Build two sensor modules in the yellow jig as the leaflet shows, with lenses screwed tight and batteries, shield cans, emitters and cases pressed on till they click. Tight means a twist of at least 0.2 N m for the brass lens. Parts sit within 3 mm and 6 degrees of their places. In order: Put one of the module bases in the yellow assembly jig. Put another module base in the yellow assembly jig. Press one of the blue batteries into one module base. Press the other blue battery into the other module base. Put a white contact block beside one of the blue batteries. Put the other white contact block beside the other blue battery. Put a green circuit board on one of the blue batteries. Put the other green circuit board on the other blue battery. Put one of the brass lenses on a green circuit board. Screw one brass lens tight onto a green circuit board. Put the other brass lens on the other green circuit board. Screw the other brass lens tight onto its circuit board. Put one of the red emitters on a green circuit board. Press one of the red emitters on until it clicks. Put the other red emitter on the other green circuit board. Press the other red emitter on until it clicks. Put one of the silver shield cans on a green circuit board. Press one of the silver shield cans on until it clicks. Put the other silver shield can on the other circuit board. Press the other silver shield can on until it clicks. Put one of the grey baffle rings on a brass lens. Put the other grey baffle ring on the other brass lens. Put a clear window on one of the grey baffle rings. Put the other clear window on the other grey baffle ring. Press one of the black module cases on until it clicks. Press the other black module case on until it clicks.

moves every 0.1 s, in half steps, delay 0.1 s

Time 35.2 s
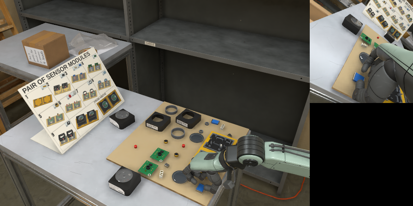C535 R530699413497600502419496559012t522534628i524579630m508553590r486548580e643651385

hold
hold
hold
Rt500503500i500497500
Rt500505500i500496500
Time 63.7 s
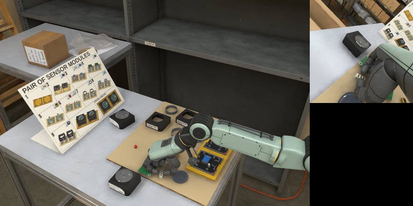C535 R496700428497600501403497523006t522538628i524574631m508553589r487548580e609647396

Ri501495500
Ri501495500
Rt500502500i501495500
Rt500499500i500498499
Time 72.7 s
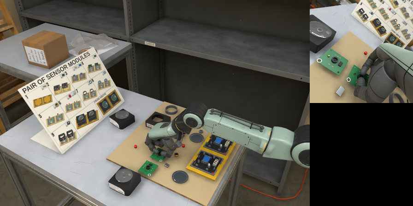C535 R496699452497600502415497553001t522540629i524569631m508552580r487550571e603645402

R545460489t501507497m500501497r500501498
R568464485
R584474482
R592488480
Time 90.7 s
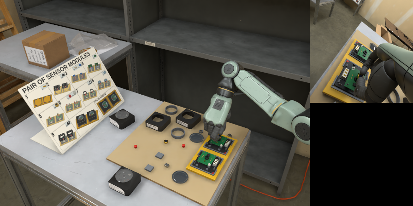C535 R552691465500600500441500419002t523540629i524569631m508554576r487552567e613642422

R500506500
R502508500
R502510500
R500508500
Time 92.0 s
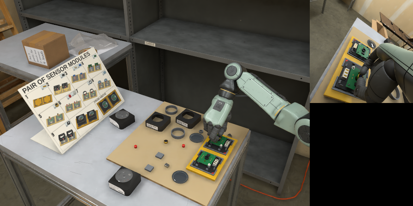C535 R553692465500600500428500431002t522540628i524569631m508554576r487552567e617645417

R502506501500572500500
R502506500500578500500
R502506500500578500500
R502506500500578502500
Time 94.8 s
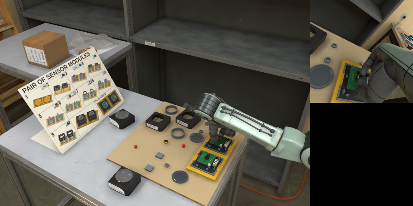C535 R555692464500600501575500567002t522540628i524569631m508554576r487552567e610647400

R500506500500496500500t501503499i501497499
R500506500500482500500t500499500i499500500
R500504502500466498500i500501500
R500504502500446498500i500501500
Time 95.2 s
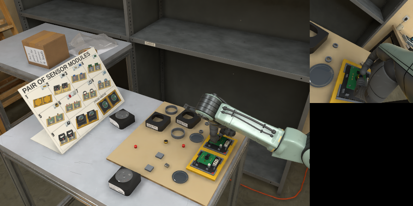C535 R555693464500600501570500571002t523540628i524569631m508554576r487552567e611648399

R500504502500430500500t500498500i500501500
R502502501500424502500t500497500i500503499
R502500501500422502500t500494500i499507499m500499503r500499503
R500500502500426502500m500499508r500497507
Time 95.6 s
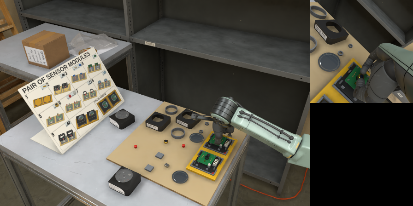C535 R555693465501600500529500596006t523538628i524571631m508554576r487552567e623650393

R499500502500430502500t500499501i499503500m500498509r500497509
R499500502500434502500m500499508r500498507
R499498502502438501500t500502500m500500506r500500505
R500498500502440501500r500500503
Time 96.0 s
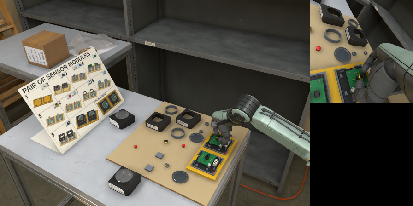C535 R554693466501600499476501597011t522535629i523577631m508552585r487548576e634652388

R500498500500442502500r500500502
R498500500500444502500t500501500
R499500502500444502500r500500501
R499500502498444500500
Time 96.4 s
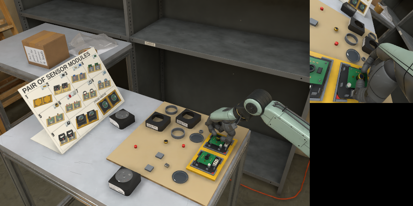C535 R554693466501600500436500577010t522536629i523577631m508552589r487548579e637652386

R498500500498444500500
R498500500500442502500
R498498500500438502500m500500501
R498498500498434500500
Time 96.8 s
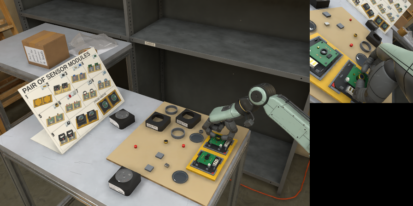C535 R554693466500600501407500536010t522536629i523577631m508552589r487548580e632651392

R498500500498428499500
R496500501500424498500
R496500499500424500500
R498498499498428499500
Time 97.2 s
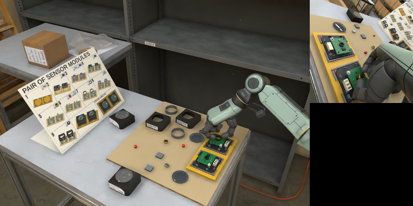C535 R553693466500600501402500481009t522536629i523577631m508552590r487548580e625649405

R500498498498444499500
R500498500498462499500
R500500500498482499500
hold
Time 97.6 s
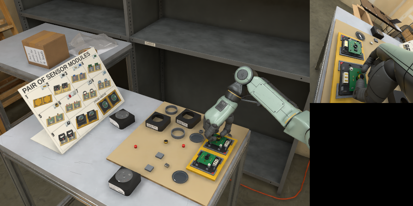C535 R553693466500600500415500448009t522536629i523577631m508552590r487548580e620647413

R501500498
hold
Rt500502500i501497500
Rt500504500i501495500
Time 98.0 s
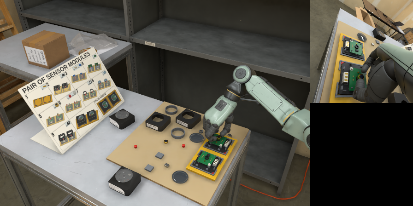C535 R553692465500600500416500446009t522536629i523577631m508552590r487548580e620646414

Ri501495500
R500500500500502500500i500495500
Ri500495500
Rt500501500i501495500
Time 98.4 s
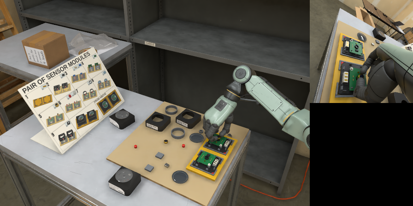C535 R553693465500600500415500447003t523540629i524572631m508552590r487548580e620646414

R500500500500502500500t500501498i501498498m500500499
Rt501505497i501495496m500500497r500500497
R500502500500506500500t501509495i501492494m500499496r500500496
R500500500500520500500i501492496m500500496
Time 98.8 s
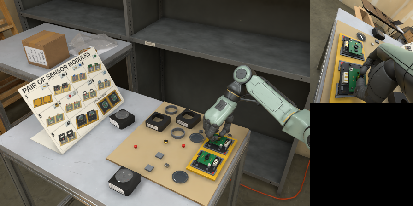C535 R553693466500600500415500448002t523540628i525569630m508552588r487548578e620647413

R502500500502536500500t501510496i502490495m500500496r500500496
R502500501502556500500m500500496
R502500501500572500500m500500496r500500497
R502500500500576500500m500500496r500501497
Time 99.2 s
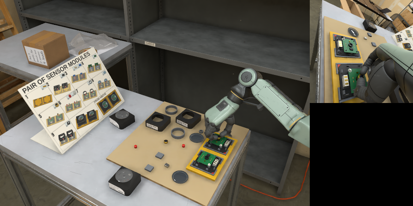C535 R553693466501600500402501480002t522540628i525569630m508552583r487548573e626650403

R502502500502574501500
R502502501502570501500m500500496r500501497
R502502500502566500500
R502502500502562500500m500501498r500501497
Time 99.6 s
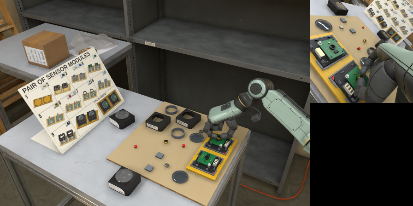C535 R554693466500600499406500535002t522540628i525569631m508552578r487549570e633651391

R502502500502560500500
R502502500500558500500m500502499r500502499
R502502500500556500500
R502502500502556500500
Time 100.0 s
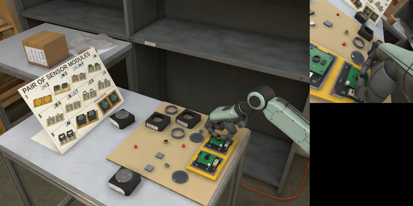C535 R554693466500600499431501573002t522540628i525569631m508554576r487551568e636652386

R501502498502558500500
R501502498500558500500
R500502498500558500500
R500502498500562498500
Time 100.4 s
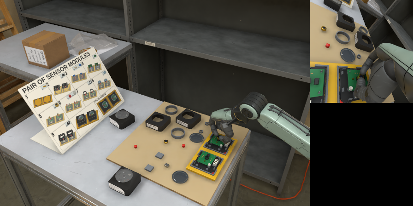C535 R554693466500600500464500593003t522540628i525569631m508554576r487552568e636652386

R500502498500568498500
R500502498500572498500
R500502498498574499500
R499502496498576500500
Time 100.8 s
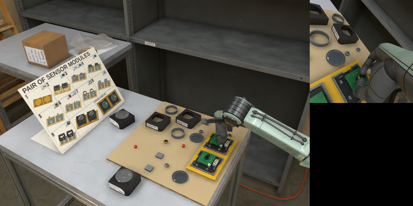C535 R555693465500600501515499599003t522540628i525569631m508554576r487552568e627651391

R499502496500576498500
R500502498498566499500
R500502498498550499500
R500502498498530499500
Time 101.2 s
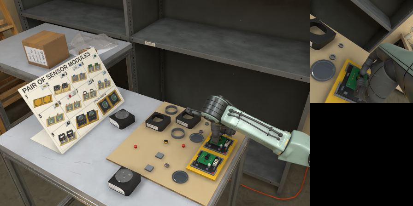C535 R555693465499600501568500573003t522540628i525569631m508554576r487552568e611648399

hold
hold
Rt502510496r500500499
Rt501505498i501495498
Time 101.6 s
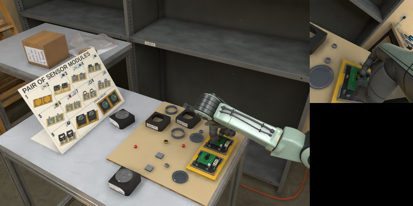C535 R555693465500600501574500567003t522540628i525569631m508554576r487552568e610647400

R500502500500496500500t499500500i500499500r500500501
R500502500500482500500t500499500i500501500r500500501
R500502500498466500500
R500502502498446500500t500498500i500502500
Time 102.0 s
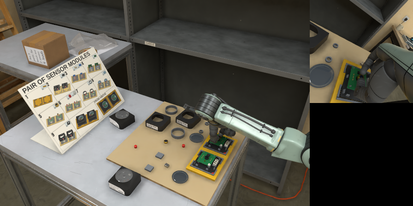C535 R555693465500600500568500574004t522539628i525570631m508554576r487552568e613648398

R501502504500430500500t500498500i500502500
R500500502500424502500t500494501i499505500
R500498502500424502500t500496500i499504500
R499498502502426501500t500498500i499504500m500499505r500498504
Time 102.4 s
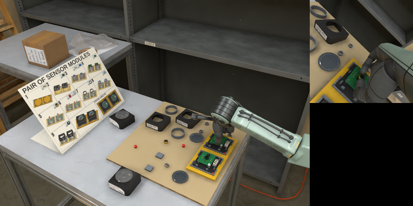C535 R555693465501600499529501596008t522536628i525573631m508554576r487552568e623650393

R499500502502430501500t500502500m500498509r500497507
R498500500500434502500m500498509r500497508
R498500500500438502500m500500507r500499506
R499498502501440504500m500500505r500500504
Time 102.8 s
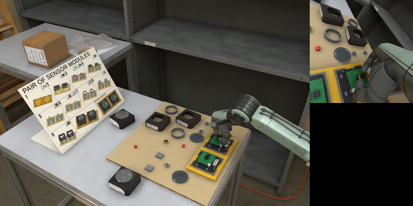C535 R554693465501600500476501597010t522536629i524577631m508552584r487549575e634652388

R499498502501442504500r500500503
R498500500500444502500m500500502
R500500500500444500500
R499500502500444500500
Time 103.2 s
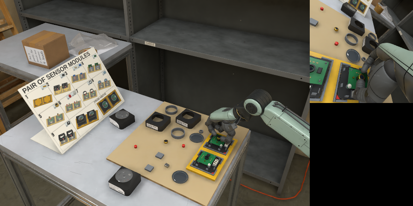C535 R554693466501600500436500577009t522536629i524577631m508552589r487548579e637652386

R498500500499444502500
R498498500499440502500
R498498500500438500500
R498500500500436500500
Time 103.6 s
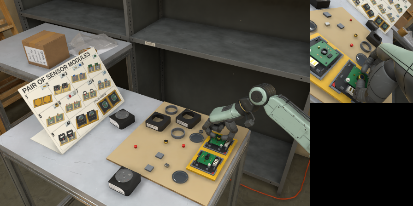C535 R554693466500600500409500541009t522536629i524577631m508552589r487548580e634651390

R498500500498430500500
R498500500498424499500
R498500500500422498500
R498500499498428499500
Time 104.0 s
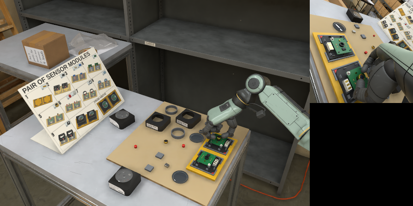C535 R553693466500600501401500489009t522536629i524577631m508552589r487548580e627650401

R498498499498444499500
R500498498498462499500
R500498498498482499500
R500498500500496500500
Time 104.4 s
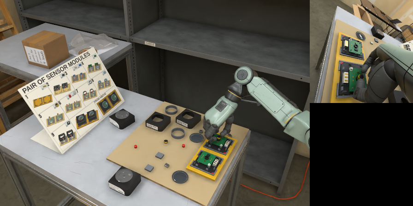C535 R553693465500600500416500446009t522536629i524577631m508552589r487548580e620646413

hold
hold
Rt500502500i500497500
R500502500t500504500i500495500
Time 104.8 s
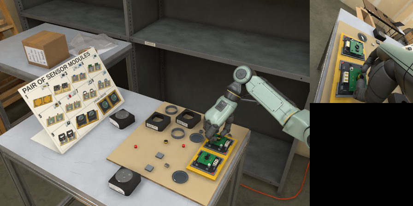C535 R553693465500600500416500446009t522536629i524577631m508552589r487548580e620646413

Ri500495500
R500500500500502500500i501495500
Ri501495500
R500500500500502500500t500497500i500499500
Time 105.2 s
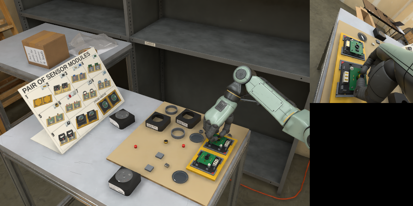C535 R553693465500600500416500446003t522540629i524572631m508552589r487548580e620647413

Rt501501498i501497497m500500499r500500499
R500500500500504500500t501506497i501494496m500500496r500500496
R500500500500516500500t501509496i501491495
R502500500500532500500i501492496m500500496r500500496
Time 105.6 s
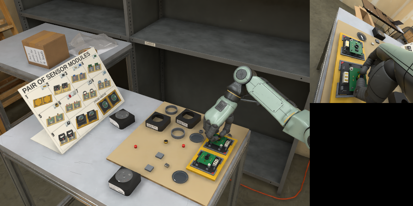C535 R553693465500600500415500448003t522539628i525569630m508552588r487548578e620647413

R502500501500554500500t501510497i502490496m500500496r500500497
R502500501500570500500t502510496m500500496r500500497
R504500499500576500500m500500496r500501497
R504500499502576500500m500500496r500501497
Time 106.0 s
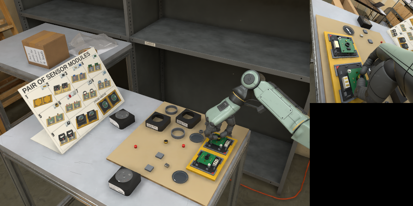C535 R553693466500600500401500484002t522540628i525569631m508552582r487548573e626649403

R502502501502572500500
R502502500502568500500m500500497r500501497
R502502500502562501500
R502502500502558501500m500501498r500501498
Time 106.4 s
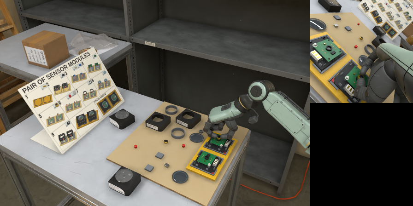C535 R554693466501600499408501538002t522540628i525569631m508553578r487550570e633651391

R504502499502558500500
R501502498500556500500m500501499r500502499
R501502498500556500500
R501502498500556498500
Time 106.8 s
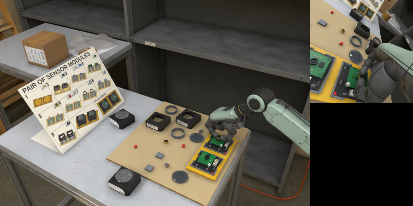C535 R554693466499600500433500574003t522540628i525569631m508554576r487551568e637652386

R501502498501556498500
R501502498501558498500
R501502498500562500500
R501502498500566500500
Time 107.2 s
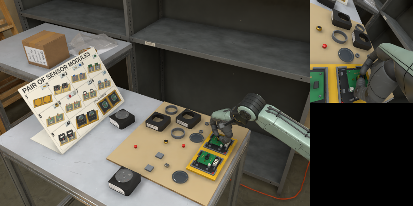C535 R555693466500600500472500596003t522540628i525569631m508554576r487552567e635652387

R501502498500570498500
R500502498498574499500
R500502498498576499500
R500502498498576499500
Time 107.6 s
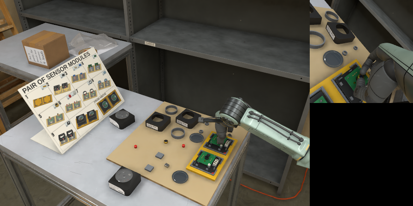C535 R555693465499600501525500597003t522540628i525569631m508554576r487552567e625651392

R500502498500570498500
R500502498500554498500
R500502498498536499500
R500502500
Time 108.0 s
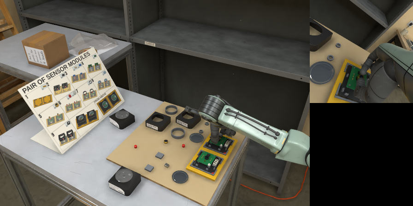C535 R555693465500600501569499572003t522540628i525569631m508554576r487552567e612648399

R500502500498504499500
hold
hold
Rt501506498i501494497
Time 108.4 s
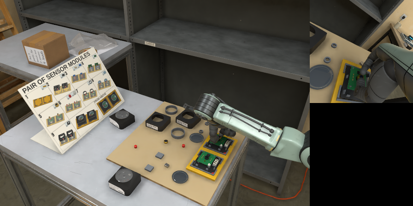C535 R555693465501600500575499566003t522540628i525569631m508554576r487552567e610647400

R500502500500494502500t500501500i500499500
R500502502500482502500t500499500i500501500
R500502502498466500500
R500502502498446500500t500499500i500501500
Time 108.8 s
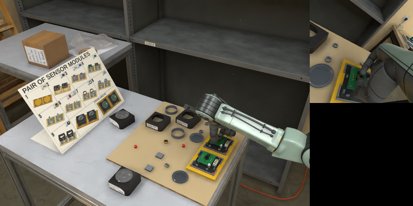C535 R555693465500600501571500571003t522539629i525569631m508554576r487552567e611648399

R500502502500430500500t500498500i500501500
R500500502502424501500t500495500i499505499
R500498502500422502500t500494500i499508499m500499506r500498505
R500498502500426502500t500497500i499506500m500500507r500499506
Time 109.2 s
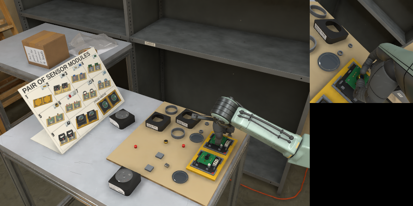C535 R555693465501600500529500596007t522536628i525572631m508554576r487552567e624650393

R499500502500430502500t500501500i500502500m500500507r500499506
R498500500500434502500t500503500m500500507r500499506
R498498500503438503500i500499500m500499506r500498505
R499498502501440504500r500498504
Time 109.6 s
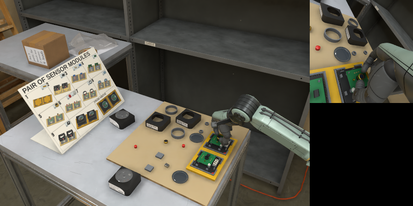C535 R555693465501600499476501597011t522535628i524577630m508553585r487550575e634652388

R499498502500442502500m500500502r500499503
R498498500500444502500
R498500500500444502500
R499500502500444502500
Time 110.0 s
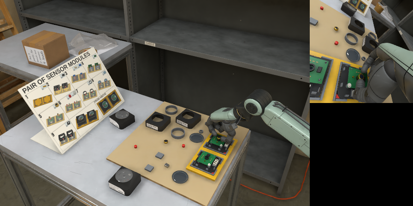C535 R554693466501600500436500577010t522536628i524577630m508553589r487548580e637652386

R498500500500444500500
R496498501500442500500
R496498501498438500500
R498500500498434500500
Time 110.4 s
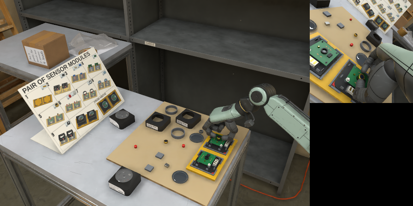C535 R554693466500600501409500542010t522536628i524577630m508553589r487548580e634651390

R498500500498428500500
R498500499498424500500
R498500499500422498500
R498500500500428498500
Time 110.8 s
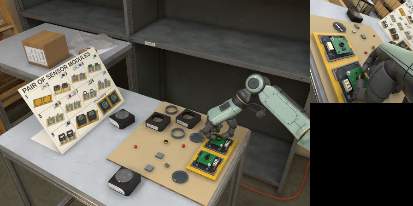C535 R553693466499600501401500488010t522536628i524577630m508553589r487548580e627650401

R498498500498444499500
R500498498498462499500
hold
R500498500500496500500
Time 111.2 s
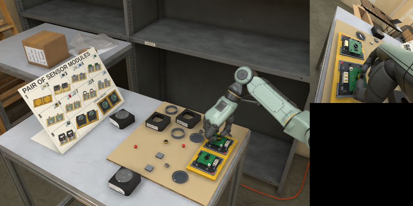C535 R553693465500600500415500447010t522536628i524577630m508553589r487548580e620647413

hold
hold
Rt500502500i500498500
R500502500500502498500t500504500i500495500
